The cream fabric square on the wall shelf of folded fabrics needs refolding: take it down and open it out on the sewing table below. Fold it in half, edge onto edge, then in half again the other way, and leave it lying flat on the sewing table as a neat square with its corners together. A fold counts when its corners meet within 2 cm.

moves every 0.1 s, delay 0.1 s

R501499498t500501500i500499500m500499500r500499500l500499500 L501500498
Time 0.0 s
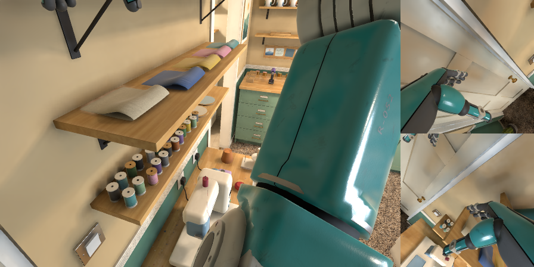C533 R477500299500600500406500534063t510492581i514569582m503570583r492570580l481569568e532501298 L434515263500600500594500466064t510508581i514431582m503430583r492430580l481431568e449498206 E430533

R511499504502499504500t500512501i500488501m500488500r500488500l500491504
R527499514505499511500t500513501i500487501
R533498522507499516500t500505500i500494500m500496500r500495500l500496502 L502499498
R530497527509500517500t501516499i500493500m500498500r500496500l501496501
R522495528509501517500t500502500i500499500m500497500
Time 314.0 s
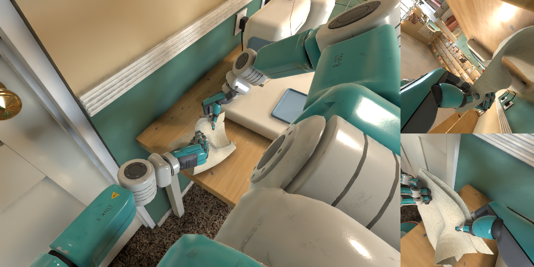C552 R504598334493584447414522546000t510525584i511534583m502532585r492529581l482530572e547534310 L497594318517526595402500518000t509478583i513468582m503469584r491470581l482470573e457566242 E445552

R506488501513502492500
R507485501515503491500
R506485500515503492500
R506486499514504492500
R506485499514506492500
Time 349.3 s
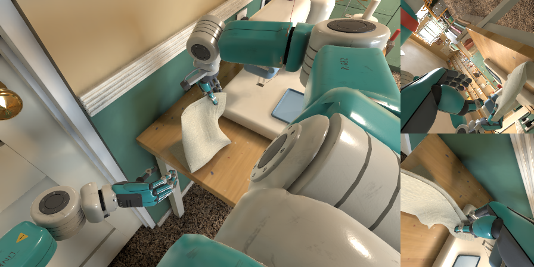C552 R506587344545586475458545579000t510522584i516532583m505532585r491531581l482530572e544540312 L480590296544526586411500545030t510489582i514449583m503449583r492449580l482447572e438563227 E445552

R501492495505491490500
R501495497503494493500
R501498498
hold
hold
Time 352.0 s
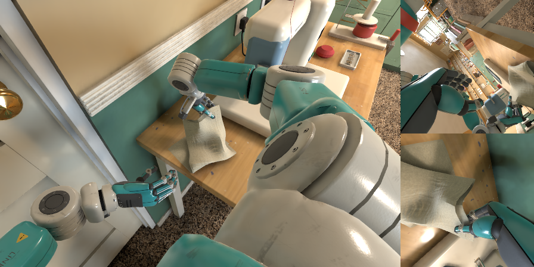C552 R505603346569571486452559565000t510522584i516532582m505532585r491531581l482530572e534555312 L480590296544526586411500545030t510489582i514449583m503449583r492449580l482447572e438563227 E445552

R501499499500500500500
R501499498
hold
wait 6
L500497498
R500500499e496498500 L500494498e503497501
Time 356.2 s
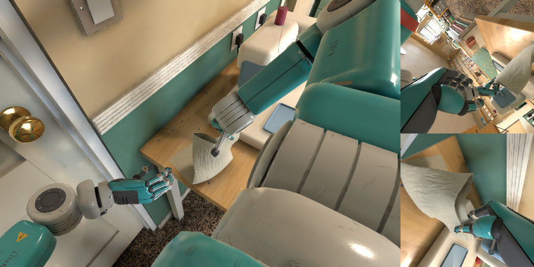C552 R516604329544589510440521577000t510522584i516532583m505532585r491531581l482530572e546527311 L479590297544526586411500545030t510489582i514449583m503449583r492449580l482447572e439566227 E445552

R514504481508498507500
R513506482509499507500
R513508483509499507500
R513510483509499508500
R513511484510500508500
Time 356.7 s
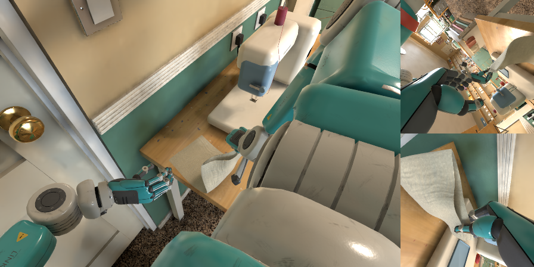C552 R522606321534591523436505577000t510522584i516532583m505532585r491531581l482530572e547529310 L478590297544526586411500545030t510489582i514449583m503449583r492449580l482447572e439566227 E445552

R513512485510500508500
R512512485509500507500
R507507490505500505500
R502502495
hold
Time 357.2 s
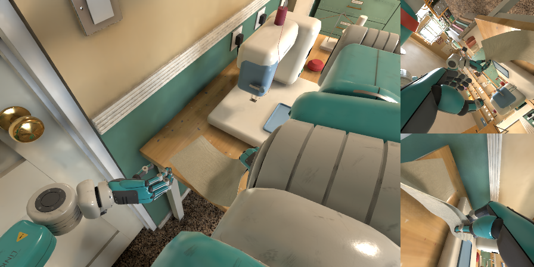C552 R528613314521590538437483576000t510522584i516532583m505532585r491531581l482530572e550540308 L478590297544526586411500545030t510489582i514449583m503449583r492449580l482447572e439566227 E445552

hold
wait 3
R500499500
hold
hold
hold
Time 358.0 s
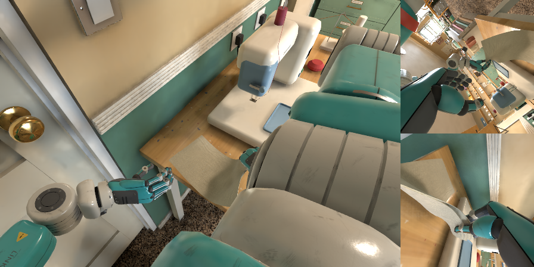C552 R528613314521590538437483576000t510522584i516532583m505532585r491531581l482530572e550540308 L478590297544526586411500545030t510489582i514449583m503449583r492449580l482447572e439566227 E445552

R496496502499499497500
R491493506498499495500
R489491508497499494500
R488491509496499494500
R489492510496499494500
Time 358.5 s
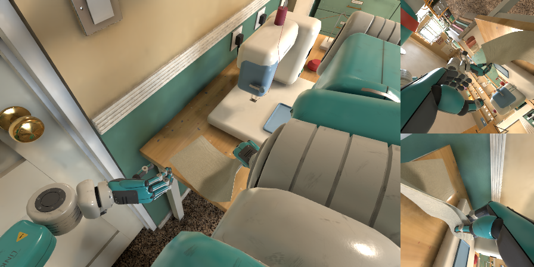C552 R525610317527590535435490575000t510522584i516532583m505532585r491531581l482530572e549537309 L478590297544526586411500545030t510489582i514449583m503449583r492449580l482447572e439566227 E445552

R489493510496500494500
R489495510495500493500
R489496511495500493500
R489497512495500493500
R489498512494500493500
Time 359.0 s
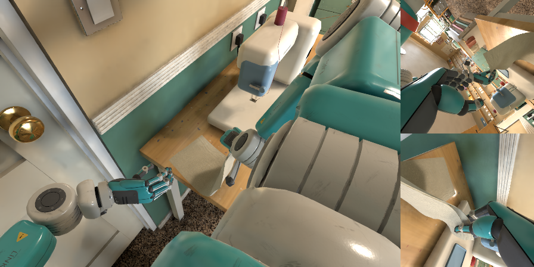C552 R519608323538589527435505575000t510522584i516532583m505532585r491531581l482530572e548532310 L478590297544526586411500545030t510489582i514449583m503449583r492449580l482447572e439566227 E445552

R489500511494500494500
R489501511494500494500
R489502511494500494500
R489502512493500495500
R490504512493500495500
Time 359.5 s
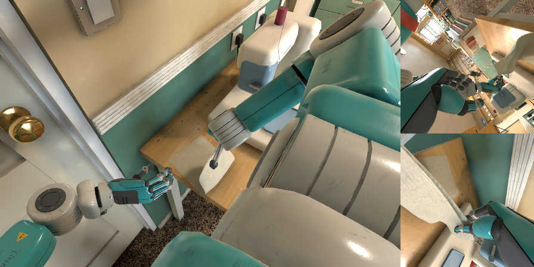C552 R513608330548586517436521574000t510522584i516532582m505532585r491531581l482530572e547536311 L478590297544526586411500545030t510489582i514449583m503449583r492449580l482447572e439566227 E445552

R490505511494500494500
R490505510494500494500
R490505509494500495500
R494503505
hold
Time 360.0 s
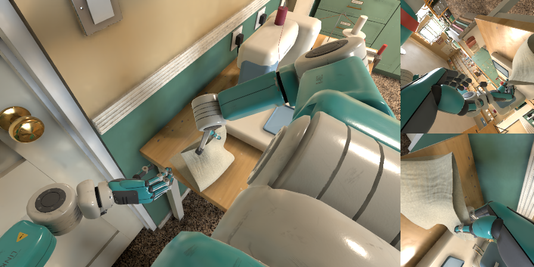C552 R508611336555583507439535571000t510522584i516532582m505532585r491531581l482530572e544545311 L479590297544526586411500545030t510489582i514449583m503449583r492449580l482447572e439566226 E445552

R501499499
hold
R501499499500500499500
R499501501499500498500
R495505505497500497500
R493508508495501497500
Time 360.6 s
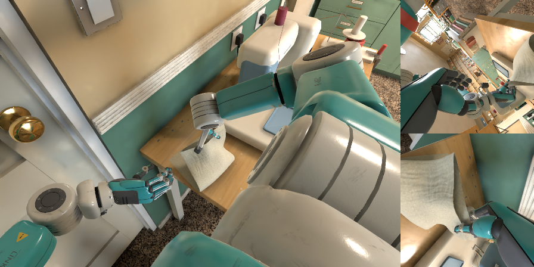C552 R508611336557582506439537571000t510522584i516532582m505532585r491531581l482530572e544547311 L479590297544526586411500545030t510489582i514449583m503449583r492449580l482447572e439566226 E445552

R492509510495501496500
R493509510496501496500
R494509508496501496500
R494510507495500496500
R495510506495500496500
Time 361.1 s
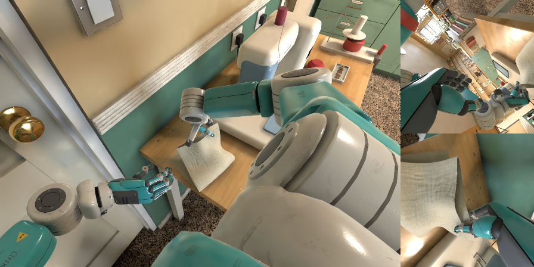C552 R504616342562578498443547568000t510522584i516532582m505532585r491531581l482530572e537556310 L479590297544526586411500545030t510489582i514449583m503449583r492449580l482447572e439566226 E445552

R495510505496500496500
R496510505497500497500
R497508504497500498500
hold
hold
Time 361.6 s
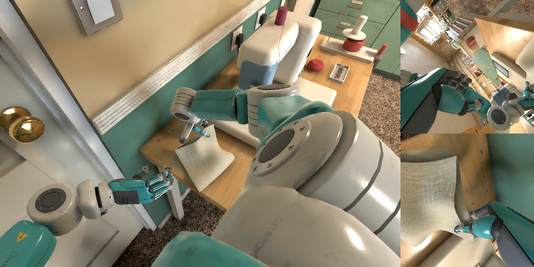C552 R502622345567574493446555564000t510522584i516532582m505532585r491531581l482530572e528562310 L479590297544526586411500545030t510489582i514449583m503449583r492449580l482447572e439566226 E445552

hold
R500499498
R500498498
L501502498
Re500503502 L501506498e503508502
Re502506503 L500510498e502514502
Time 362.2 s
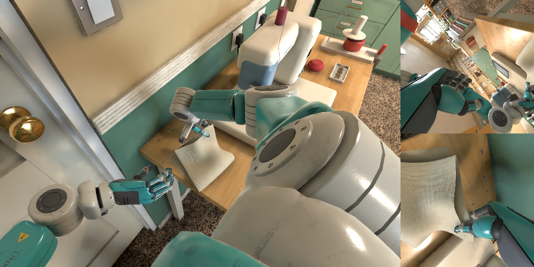C552 R502622345567574492447556564000t510522584i516532582m505532585r491531581l482530572e528562310 L479590297544526586411500545030t510489582i514449583m503449583r492449580l482447572e439566226 E445552

Re504509504 L500513499e501517502
Re505509504 L500515499e500519502
Re505510505 L501517498e500520502
Re504511504 L501518498e500521501
Re503511504 L501518498e500520502
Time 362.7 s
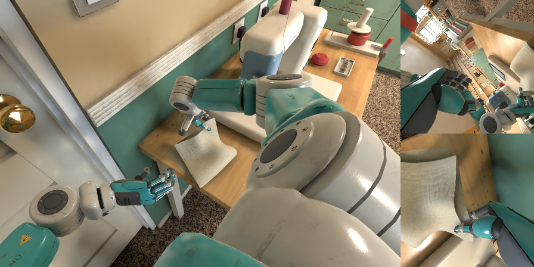C552 R502613345567574492447556564000t510522584i516532582m505532585r491531581l482530572e531557311 L480590297544526586411500545030t510489582i514449583m503449583r492449580l482447572e440566226 E445552

Re503510504 L500517498e500519502
Re502509503 L500514498e500516502
Re500508502 L500510498e501513502
R501500498 L501506498e501509502
L501503498
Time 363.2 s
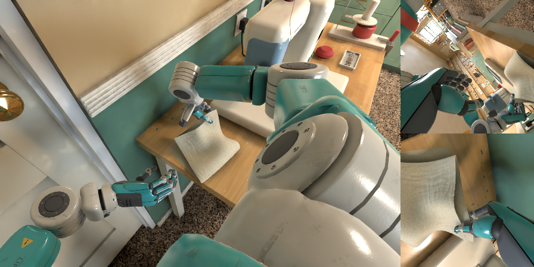C552 R503605344567574492447556564000t510522584i516532582m505532585r491531581l482530572e535553312 L480590296544526586411500545030t510489582i514449583m503449583r492449580l482447572e441568225 E445552

hold
hold
R499497497499502502500
R499494495498504504500
R499493495497505505500
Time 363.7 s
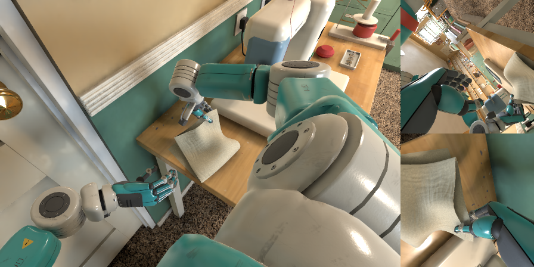C552 R503604344566575490447555564000t510522584i516532582m505532585r491531581l482530572e535553312 L480590296544526586411500545030t510489582i514449583m503449583r492449580l482447572e441568225 E445552

R499493495497505506500
R498493495497505506500
R499493495498504506500
R500496496498502504500
R500498497499501501500
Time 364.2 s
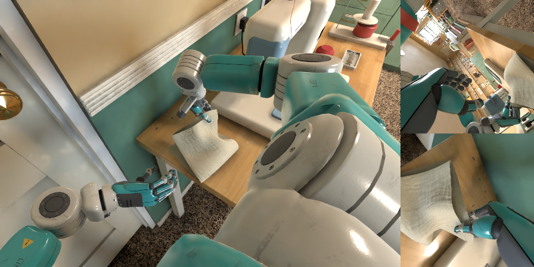C552 R502601342557580481446553566000t510522584i516532582m505532585r491531581l482530572e538550312 L480590296544526586411500545030t510489582i514449583m503449583r492449580l482447572e441568225 E445552

hold
hold
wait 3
R502500498
hold
R501499498
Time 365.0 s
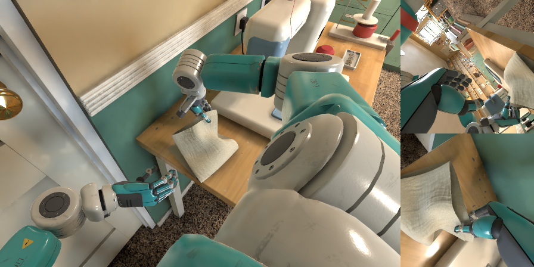C552 R502601341557580480447554566000t510522584i516532582m505532585r491531581l482530572e538550312 L480590296544526586411500545030t510489582i514449583m503449583r492449580l482447572e441568225 E445552

hold
hold
R499503499
R497506500499500499500
R496507501498500498500
R496507501497500498500
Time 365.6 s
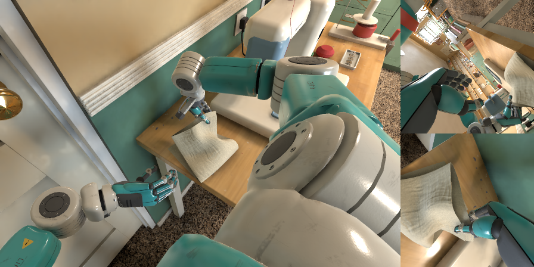C552 R501603342557580480447554565000t510522584i516532582m505532585r491531581l482530572e537551312 L480590296544526586411500545030t510489582i514449583m503449583r492449580l482447572e441568225 E445552

R496507500498500498500
R496508500499499498500
R497508501499498497500
R498507501499497496500
R498507501500497496500
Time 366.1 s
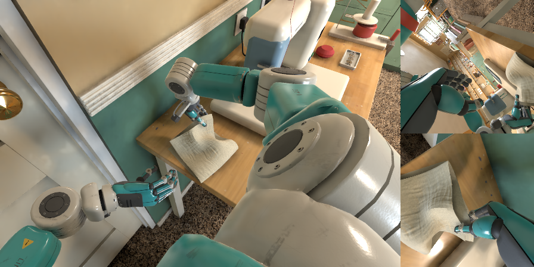C552 R499607343561576478449560562000t510522584i516532582m505532585r491531581l482530572e531556312 L480590296544526586411500545030t510489582i514449583m503449583r492449580l482447572e441568225 E445552

R498507500500498497500
R498504500
R500501499500499499500
hold
hold
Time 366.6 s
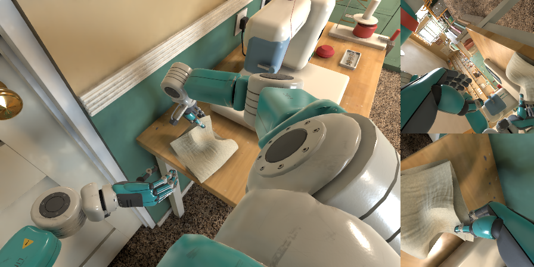C552 R498610344565573479450562560000t510522584i516532582m505532585r491531581l482530572e527558312 L480590296544526586411500545030t510489582i514449583m503449583r492449580l482447572e441568225 E445552

R501500499501499499500
R502502501502498498500
R503503501502497497500
R503504501502497496500
R503504501501497497500
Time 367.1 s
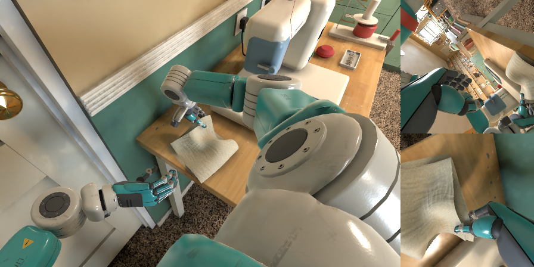C552 R499611345568571483450562560000t510522584i516532582m505532585r491531581l482530572e527558312 L480590296544526586411500545030t510489582i514449583m503449583r492449580l482447572e441568225 E445552

R502504501501498497500
R501504500501499498500
R500504500500499498500
R500504500500499498500
R500504500501499499500
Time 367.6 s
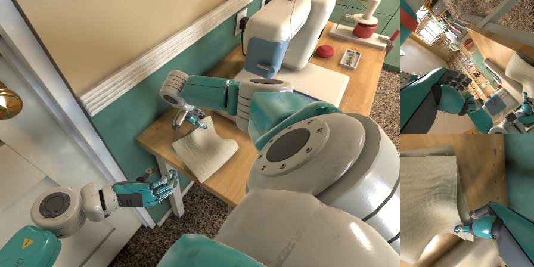C552 R500614346572568486451564559000t510522584i516532582m505532585r491531581l482530572e524560311 L480590296544526586411500545030t510489582i514449583m503449583r492449580l482447572e441568225 E445552

hold
R501500499500499500500
hold
R501499498500500500500
hold
